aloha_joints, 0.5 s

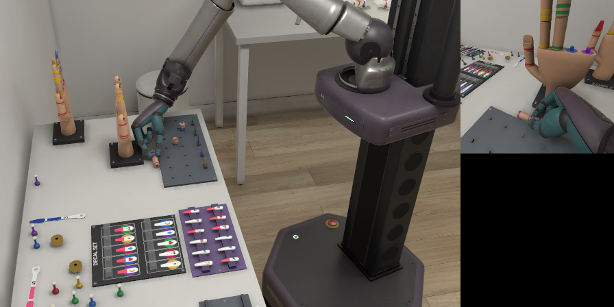R joints 34 60 -4 88 -97 -46 97, 573 -178 779, 5 59 -81, 99 -15 -5, 0, tips 17 36 125, 16 56 126, 6 44 67, -10 41 60, -21 41 55. Torso joints 654. Base. Camera 922 966 1629, -37 -72 -58, -90 44 1
[0.601, 1.053, -0.066, 1.541, -1.692, -0.807, 1.688, 0.00, 0.017, 0.036, 0.125, 0.016, 0.056, 0.126, 0.006, 0.044, 0.067, -0.010, 0.041, 0.060, -0.021, 0.041, 0.055, 0.654, 0.000, 0.000, 0.000]

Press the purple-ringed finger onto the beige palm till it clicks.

[0.598, 0.998, -0.076, 1.584, -1.702, -0.816, 1.701, 0.00, 0.015, 0.044, 0.123, 0.017, 0.051, 0.124, 0.006, 0.044, 0.067, -0.010, 0.041, 0.060, -0.021, 0.041, 0.054, 0.654, 0.000, 0.000, 0.000]
